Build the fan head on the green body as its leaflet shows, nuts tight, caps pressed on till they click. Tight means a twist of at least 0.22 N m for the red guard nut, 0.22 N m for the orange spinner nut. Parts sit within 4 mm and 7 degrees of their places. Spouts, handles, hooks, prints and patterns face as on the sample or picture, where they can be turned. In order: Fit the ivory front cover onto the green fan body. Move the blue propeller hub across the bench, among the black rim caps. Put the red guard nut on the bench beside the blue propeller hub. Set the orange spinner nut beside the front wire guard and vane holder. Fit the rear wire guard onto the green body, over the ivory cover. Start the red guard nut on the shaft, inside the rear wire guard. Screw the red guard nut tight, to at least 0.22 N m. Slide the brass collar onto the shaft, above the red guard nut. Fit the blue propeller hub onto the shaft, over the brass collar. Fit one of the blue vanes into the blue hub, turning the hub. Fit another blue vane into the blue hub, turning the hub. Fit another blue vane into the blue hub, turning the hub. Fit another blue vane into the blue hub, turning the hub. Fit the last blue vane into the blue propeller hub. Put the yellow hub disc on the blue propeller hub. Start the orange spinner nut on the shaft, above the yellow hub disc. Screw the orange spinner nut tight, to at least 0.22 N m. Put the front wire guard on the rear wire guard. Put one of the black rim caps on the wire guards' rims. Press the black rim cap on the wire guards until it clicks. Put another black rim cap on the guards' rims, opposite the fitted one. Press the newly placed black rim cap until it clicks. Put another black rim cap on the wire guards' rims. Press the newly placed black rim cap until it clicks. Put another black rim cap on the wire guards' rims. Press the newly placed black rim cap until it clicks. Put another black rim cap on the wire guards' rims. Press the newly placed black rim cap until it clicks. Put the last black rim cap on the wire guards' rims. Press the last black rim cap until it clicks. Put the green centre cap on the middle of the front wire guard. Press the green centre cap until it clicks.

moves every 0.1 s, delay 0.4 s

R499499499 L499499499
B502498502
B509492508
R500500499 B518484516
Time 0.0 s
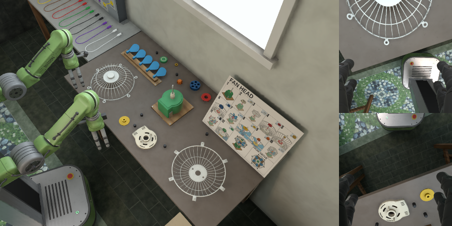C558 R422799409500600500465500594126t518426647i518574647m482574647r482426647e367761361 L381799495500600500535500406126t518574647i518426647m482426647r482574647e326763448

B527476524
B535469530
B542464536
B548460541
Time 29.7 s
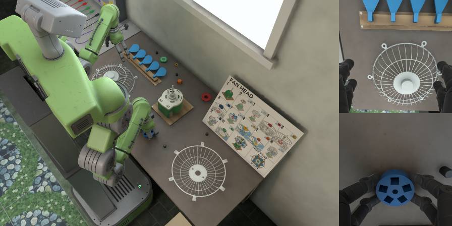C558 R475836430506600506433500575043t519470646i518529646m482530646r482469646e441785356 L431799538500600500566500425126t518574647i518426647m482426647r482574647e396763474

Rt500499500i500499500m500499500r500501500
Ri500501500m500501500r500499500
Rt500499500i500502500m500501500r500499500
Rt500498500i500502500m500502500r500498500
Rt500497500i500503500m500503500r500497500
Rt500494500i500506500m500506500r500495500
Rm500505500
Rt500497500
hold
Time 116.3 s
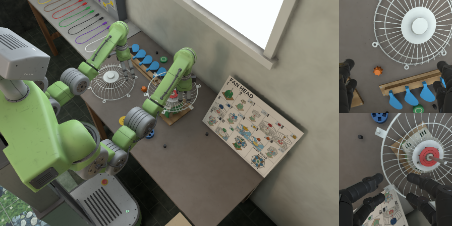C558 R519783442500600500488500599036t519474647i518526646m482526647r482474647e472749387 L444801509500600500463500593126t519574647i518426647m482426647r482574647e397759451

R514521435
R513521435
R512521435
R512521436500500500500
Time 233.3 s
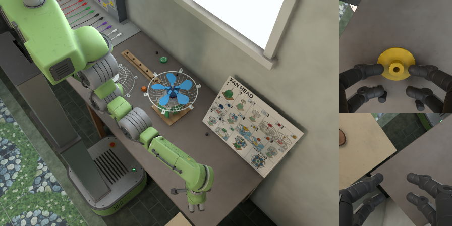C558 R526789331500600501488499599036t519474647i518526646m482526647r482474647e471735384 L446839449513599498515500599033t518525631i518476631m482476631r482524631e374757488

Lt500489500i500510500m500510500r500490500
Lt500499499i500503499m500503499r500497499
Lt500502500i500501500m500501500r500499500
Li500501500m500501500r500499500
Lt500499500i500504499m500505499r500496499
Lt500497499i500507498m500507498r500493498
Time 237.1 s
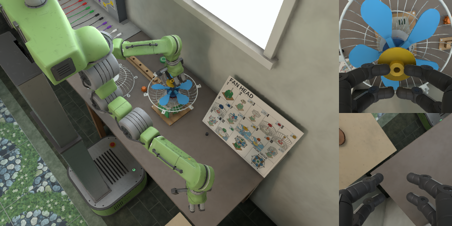C558 R526789331500600500488500599036t519474647i518526646m482526647r482474647e470735384 L510785474510599506447501585017t518518630i518485630m482491628r482509628e427732480

hold
L499500500
L499501500
L498503499
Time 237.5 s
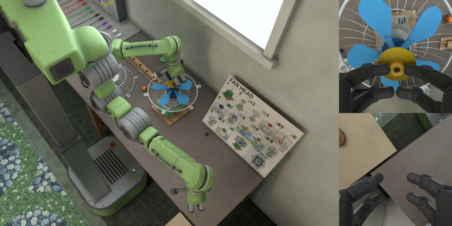C558 R526789331500600501488499599036t519474647i518526646m482526647r482474647e470735384 L510786474511599506447501585017t518518630i518485630m482491628r482509628e427733480

L498504499
L499505499501500499500
L499505499
L499506499
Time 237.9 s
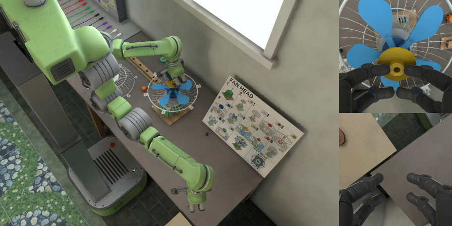C558 R526789331500600501488499599036t519474647i518526646m482526647r482474647e470735384 L510786474511599506447501585017t518518630i518485630m482491628r482509628e427733480

L498506500
L498505500
L498505501
L499505500
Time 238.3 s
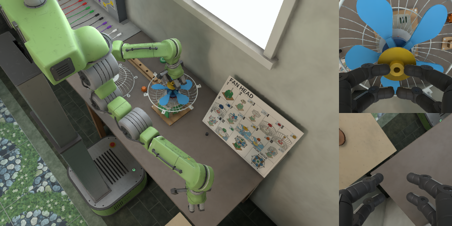C558 R526789331500600501488499599036t519474647i518526646m482526647r482474647e470735384 L510789473512599507447501585017t518518630i518485630m482491628r482509628e427735480

L499505500
L499505500
L498505500
L498505500
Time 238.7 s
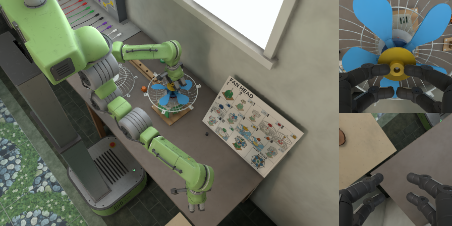C558 R526789331500600501488499599036t519474647i518526646m482526647r482474647e470735384 L510791473512599507447501585017t518518630i518485630m482491628r482509628e427736480

L498507500
L498509500
L499500500
hold
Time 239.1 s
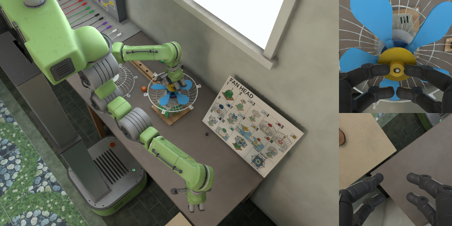C558 R526789331500600501488499599036t519474647i518526646m482526647r482474647e470735384 L511793473512599507447501585017t518518630i518485630m482491628r482509628e427736480

hold
L498499500
hold
hold
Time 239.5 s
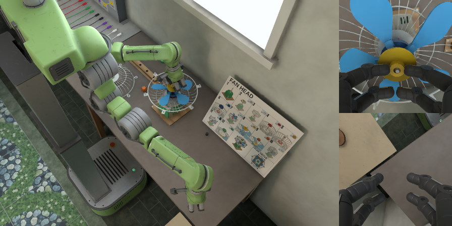C558 R526789331500600501488499599036t519474647i518526646m482526647r482474647e471735384 L511793473512599507447501585017t518518630i518485630m482491628r482509628e427736480

hold
L499500501
L498501501501499499500
L498502501
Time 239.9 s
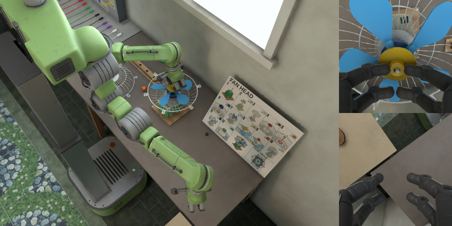C558 R526789331500600500488499599036t519474647i518526646m482526647r482474647e470735384 L510793473512599507447501585017t518518630i518485630m482491628r482509628e427736480

L498503500
L499504500
L499504500
hold
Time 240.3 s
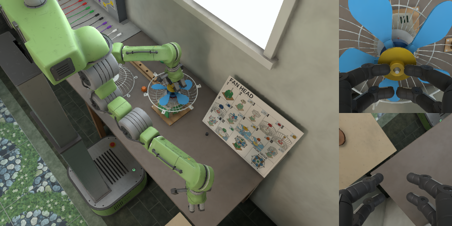C558 R526789331500600501488499599036t519474647i518526646m482526647r482474647e470735384 L510794473512599508446500584017t518518630i518485630m482491628r482509628e426737480

hold
L498500500
hold
hold
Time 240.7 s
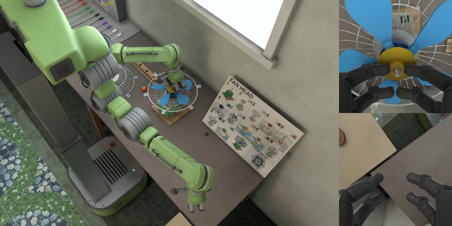C558 R526789331500600501488499599036t519474647i518526646m482526647r482474647e470735384 L511795473513599508446500584017t518518630i518485630m482491628r482509628e426737480

hold
Lt500497499i500504498
Lt500499500i500501500
Lt500501500i500499500m500499500r500501500
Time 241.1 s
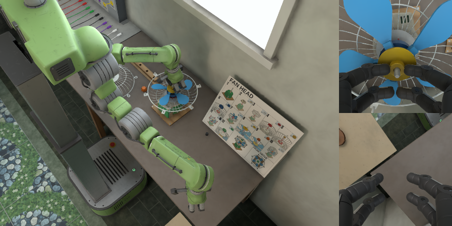C558 R526789331500600501488499599036t519474647i518526646m482526647r482474647e470735384 L511796473513599508446500584017t518518630i518485630m482491628r482509628e426737480

Lt500502500i500499500m500498500r500502500
Lt500502499i500498499m500497500r500503500
Lt500503500i500498500m500497500r500503500
Lt500507500i500493500m500490501r500510501
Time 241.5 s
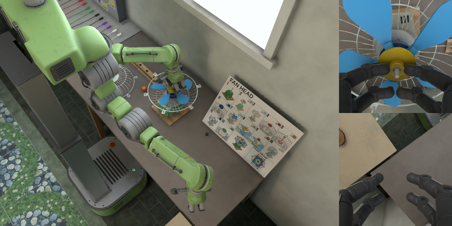C558 R526789331500600501488499599036t519474647i518526646m482526647r482474647e470735384 L511796473513599508446500584019t518519631i518484631m482491628r482509628e426737480

Lt500506502m500489502r500510502
Lr500509502
Lt500505501m500495501
Lt500502499m500497501r500503501
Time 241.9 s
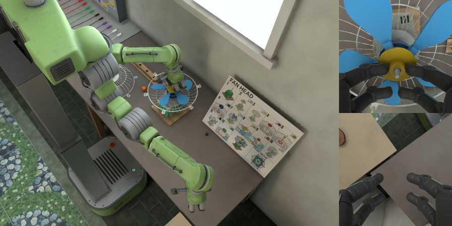C558 R526789331500600501488499599036t519474647i518526646m482526647r482474647e470735384 L511796473513599508446500584026t518523630i518481630m482486628r482514628e426737480

Lt500496499
Lt500503502i500503499m500503499r500497499
Lt500499499i500505498m500504498r500496498
L498498500t500500499i500500501m500499500r500501500
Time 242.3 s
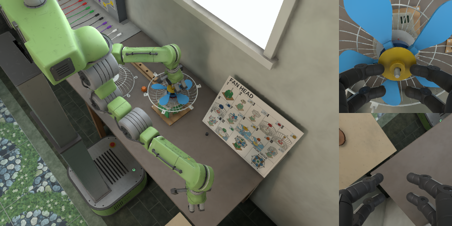C558 R526789331500600501488499599036t519474647i518526646m482526647r482474647e470735384 L510796473512599508446500584036t518529631i518476630m482477630r482523630e426737480

L498494500t500495499i500498501
L499488500
L499483500
L499482500
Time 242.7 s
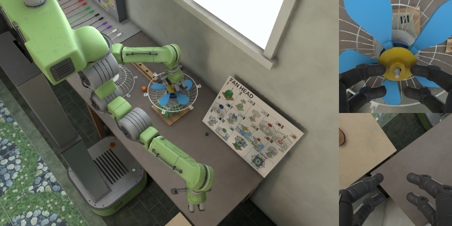C558 R526789331500600501488499599036t519474647i518526646m482526647r482474647e470735384 L510796473512599508446500584032t518527630i518479629m482479629r482521629e426737480

L498489501
Lt500501500
hold
hold
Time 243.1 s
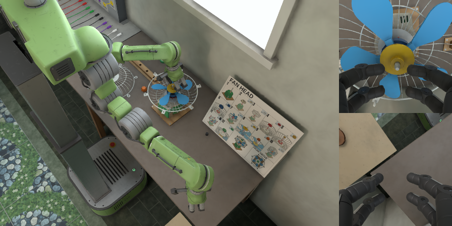C558 R526789331500600501488499599036t519474647i518526646m482526647r482474647e470735384 L511790473513599508446500584030t518523630i518477630m482477630r482523630e426735480

Lt500501501i500499501m500499501r500501501
Lt500507507i500491508m500493507r500507507
Lt500522515i500474516m500475516r500525516
Lt500539515i500462515m500462515r500538515
Lt500537508i500461506m500460507r500540507
Li500475501m500475501r500525501
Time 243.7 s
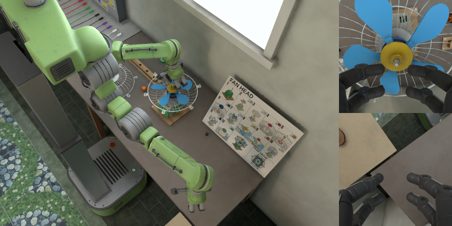C558 R526789331500600501488499599036t519474647i518526646m482526647r482474647e470735384 L511789473513599508446500584033t518525631i518476631m482476631r482524631e426735480

Lt500510499i500489499
Lt500506499i500496499m500497499r500504499
Lt500503500r500501500
L498496500t500493500i500503500m500503500r500496500
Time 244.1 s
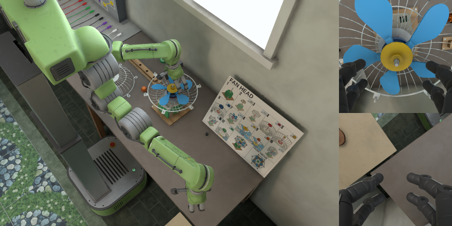C558 R526789331500600501488499599036t519474647i518526646m482526647r482474647e470735384 L510789473513599508446500584117t518566648i518433648m482433648r482567648e426735480

L498485500t500487500i500509500m500509500r500490500
L496474502i500512500m500512500r500488500
L489466507499498500500t500493499i500511499m500511499r500489499
L478468514498496501500t500495500i500511500m500511500r500489500
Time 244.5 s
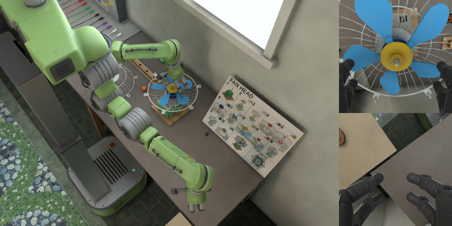C558 R526789331500600501488499599036t519474647i518526646m482526647r482474647e470735384 L510789473513599508446500584126t518573647i518426646m482427646r482574647e426735480

L463479524498494502500t500495500i500512500m500512500r500489500
L451494531498492503500t500495500i500512500m500512500r500488500
L444507536498491503500t500494500i500512500m500512500r500489500
L442515537498491503500t500493500i500512500m500512500r500488500
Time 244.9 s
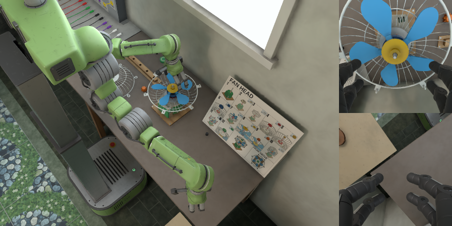C558 R526789331500600501488499599036t519474647i518526646m482526647r482474647e470735384 L508779475513599507445501583103t518559647i518441647m482441646r482559647e423730481

L443522537498491503500t500492500i500512500m500512500r500488500
L445527536498491503500t500491500i500512500m500512500r500488500
L448534534498490503500t500491500i500511500m500511500r500489500
L454541531498490503500t500491500i500505500m500505500r500495500
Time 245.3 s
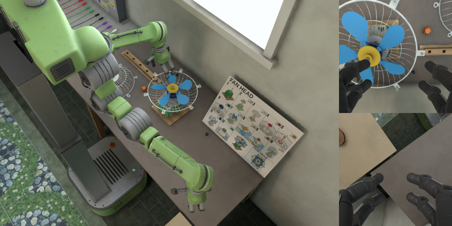C558 R526789331500600501488499599036t519474647i518526646m482526647r482474647e470735384 L489777488510599505436502577081t518552647i518455647m482456647r482545647e405734487

L465550526499491504500t500489500i500504500m500504500r500496500
L479555518499492503500i500501500m500501500r500499500
L499558507499493503500t500497499i500508499m500508499r500492499
L514554498499495502500t500497500i500502500m500501500r500499500
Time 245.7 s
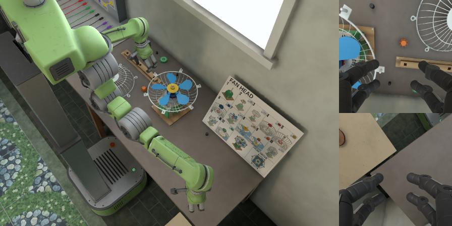C558 R526789331500600501488499599036t519474647i518526646m482526647r482474647e471735383 L467789502506600503426503568056t518541647i518469647m482469647r482531647e387740489

L521542492499497502500t500497500i500502500m500502500r500498500
L519529492t500493499i500506499m500506499r500494499
L511519495t500498500i500498500m500498500r500501500
L503514498r500503500
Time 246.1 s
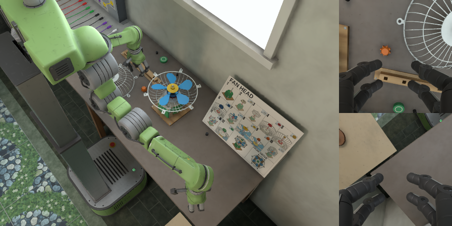C558 R526789331500600501488499599036t519474647i518526646m482526647r482474647e471735383 L462811508501600501419501559043t518532646i518474646m482474646r482526646e388748490

L498507499
hold
hold
L500499500
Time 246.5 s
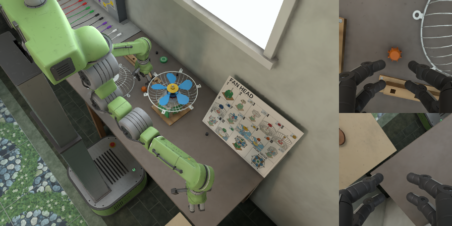C558 R526789331500600500488499599036t519474647i518526646m482526647r482474647e471735384 L469823505499600500418499558036t518527646i518475646m482475646r482525646e393751491

hold
hold
hold
L499500500
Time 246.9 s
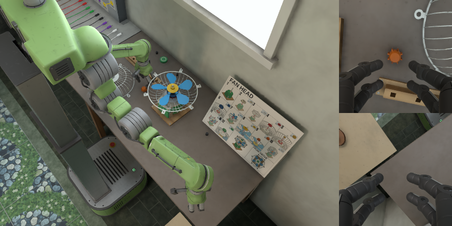C558 R526789331500600501488499599036t519474647i518526646m482526647r482474647e471735384 L468824505500600500418500558040t518528647i518472646m482472646r482528646e393751491

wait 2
L499508500
L499518500
L499524500500499500500
L499523500
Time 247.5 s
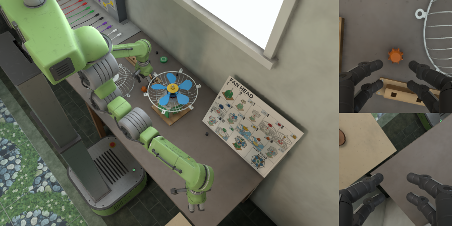C558 R526789331500600501488499599036t519474647i518526646m482526647r482474647e471735384 L468825505500600500418500558040t518528647i518472646m482472646r482528646e393751491

L499519500
L498513500
L498507500
hold
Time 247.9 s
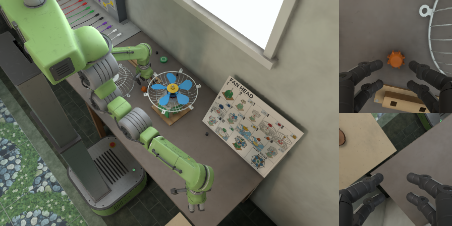C558 R526789331500600501488499599036t519474647i518526646m482526647r482474647e471735384 L469833505500600500418500557040t518528647i518472646m482472646r482528646e395754491

hold
L499499500
Lt500497500i500502500m500502500r500498500
Lt500491500i500508500m500508500r500492500
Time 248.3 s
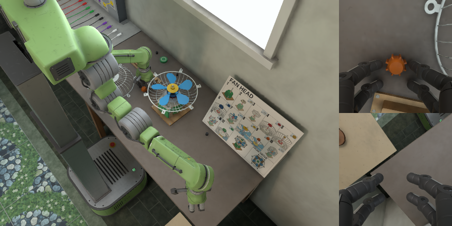C558 R526789331500600501488499599036t519474647i518526646m482526647r482474647e471735384 L468837505500600500418500557040t518528647i518472646m482472646r482528646e395755491

Lt500497500i500502500m500502500r500498500
Lt500496499i500507499m500507499r500493499
Lt500498500i500502500m500502500r500498500
Lt500495500i500504500m500504500r500496500
Lt500501500i500499500m500504500r500496500
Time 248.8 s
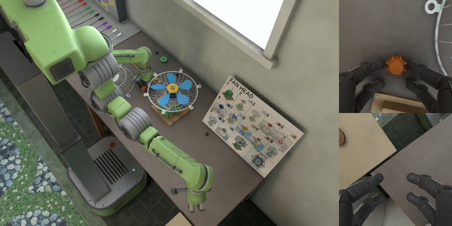C558 R526789331500600501488499599036t519474647i518526646m482526647r482474647e471735384 L469837505500600500418500557030t518522647i518477646m482477646r482523646e395755491

Lm500504500r500496500
Lt500496499i500505499m500502499r500498499
Lt500491498i500510498m500506498r500494498
Lt500489497i500514496m500510496r500490496
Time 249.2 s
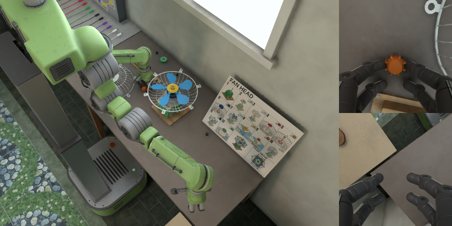C558 R526789331500600501488499599036t519474647i518526646m482526647r482474647e471735384 L469837505500600500418500557027t518521647i518478647m482481646r482519646e395755491

hold
Lt500490497i500515495m500506498r500493498
Lr500497499
hold
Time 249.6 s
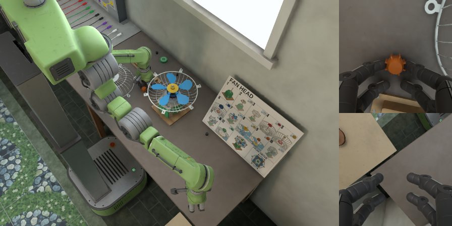C558 R526789331500600501488499599036t519474647i518526646m482526647r482474647e471735384 L468837505500600500418500557024t518519646i518479646m482487644r482513644e395755491

hold
L499495500
L498490500
L495486499499498500500
L491484497499495500500
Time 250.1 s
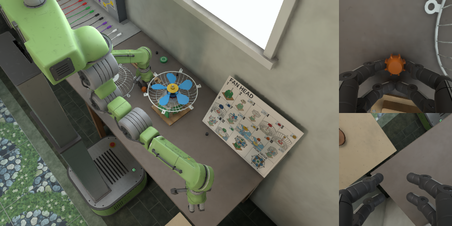C558 R526789331500600501488499599036t519474647i518526646m482526647r482474647e471735384 L469837505500600500418500557023t518518646i518479646m482492642r482507642e395755491

L485476493500488500500
L480468489500482500500
L479461486500475500500
L481458484500469500500e480486495
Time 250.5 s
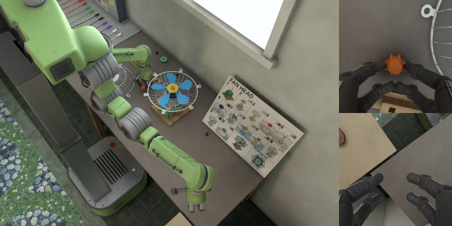C558 R526789331500600501488499599036t519474647i518526646m482526647r482474647e471735384 L467832504500600499416500555023t518519647i518480646m482492642r482507642e393753491

L488458482500465501500e487492496
L495459482499463501500e495495498
L503461482499461501500e504496499
L508463482499461501500e512495499
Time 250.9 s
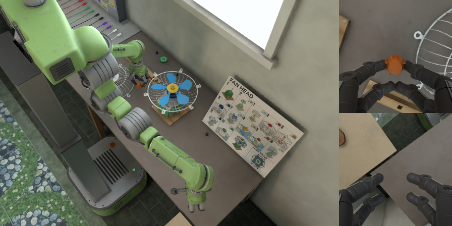C558 R526789331500600501488499599036t519474647i518526646m482526647r482474647e471735384 L459817499501600500403501524023t518519647i518480646m482492642r482507642e383748488

L515466481500461501500e519495499
L519468481500460501500e525494498
L524471482499460500500e530493498
L527473482499461500500e532490497
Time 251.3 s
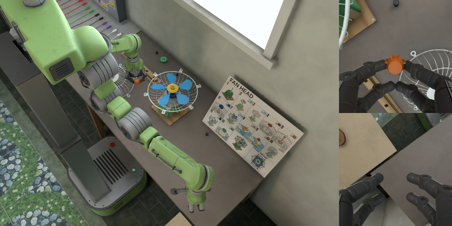C558 R526789331500600501488499599036t519474647i518526646m482526647r482474647e471735383 L460801492501600500404500471023t518519647i518480646m482492642r482507642e383746488

L530476482499462500500e535488495
L534477482500463500500e538485494
L537480483500463500500
L538482483500464500500
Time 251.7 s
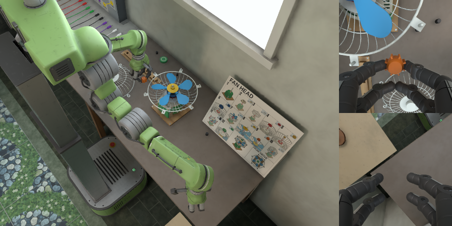C558 R526789331500600500488499599036t519474647i518526646m482526647r482474647e471735384 L469789484500600500434500425023t518519647i518480646m482492642r482507642e394743487

L540486483500465499500
L541490483500467499500
L536497486500472499500
L529503489500478498500
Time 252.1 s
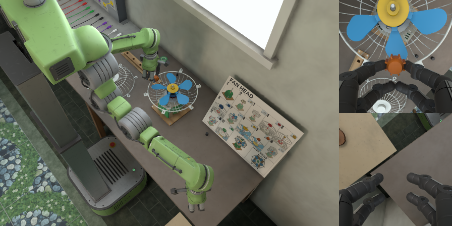C558 R526789331500600501488499599036t519474647i518526646m482526647r482474647e471735384 L485781476499600500480500402023t518519647i518480646m482492642r482507642e410735484

L516510494500487498500
L506512498
L499510500499499499500
hold
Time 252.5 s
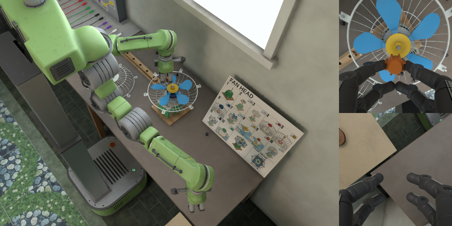C558 R526789331500600500488500599036t519474647i518526646m482526647r482474647e470735384 L500779470499600500519500402023t518519647i518480646m482492642r482507642e424728481

L498501501500500499500
hold
hold
hold
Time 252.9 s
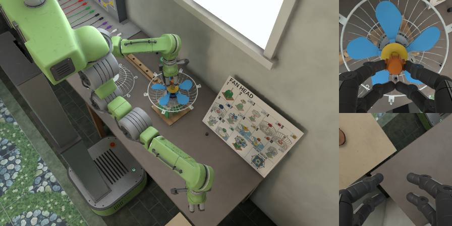C558 R526789331500600500488499599036t519474647i518526646m482526647r482474647e470735384 L502783469500600499524499403023t518519647i518480646m482492642r482507642e426729480

L498501500
L498503500
L498504500
L498504500
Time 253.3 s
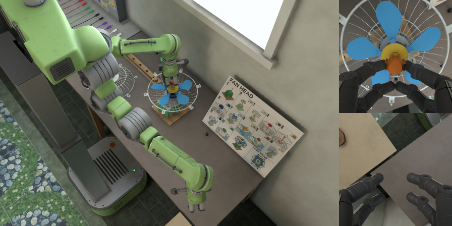C558 R526789331500600501488499599036t519474647i518526646m482526647r482474647e470735384 L502783470500600500524500403023t518519647i518480646m482492642r482507642e425729480

L498504500
L498505500
L499505500
L499505501
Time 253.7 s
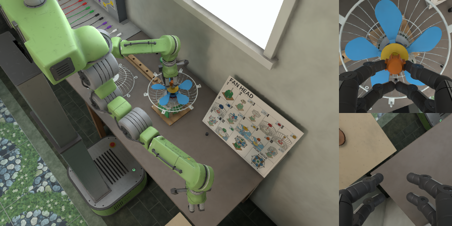C558 R526789331500600501488499599036t519474647i518526646m482526647r482474647e470735384 L502785469500600499524499403023t518519647i518480646m482492642r482507642e425730480

L498504501
L498504500
hold
L499501500
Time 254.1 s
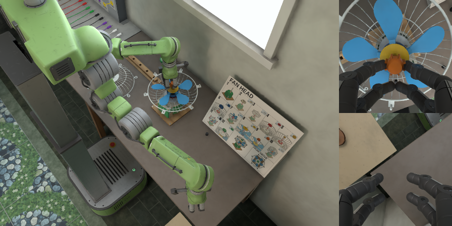C558 R526789331500600501488499599036t519474647i518526646m482526647r482474647e470735384 L502787470500600500524500403023t518518647i518479646m482492642r482507642e425731480

hold
hold
L498500502500511500500
L498500503500525500500
L499500506500541500500
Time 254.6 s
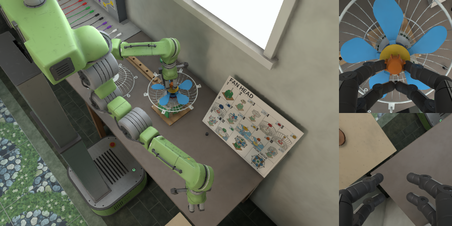C558 R526789331500600501488499599036t519474647i518526646m482526647r482474647e470735384 L502788470500600500524499403023t518518647i518479646m482492642r482507642e425732480

L500500507500552500500
Re501499499 L501500507500558500500e505511502
L503500507500560500500
L505500506500560500500
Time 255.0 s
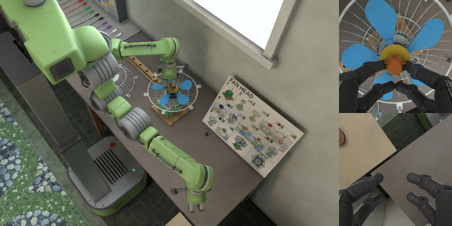C558 R526789331500600501488499599036t519474647i518526646m482526647r482474647e470735384 L502788471500600500493500400023t518518646i518479646m482492642r482507642e425733481

L506500504500559500500
L506500502500559500500
L507500500500560500500
L507500498500560500500
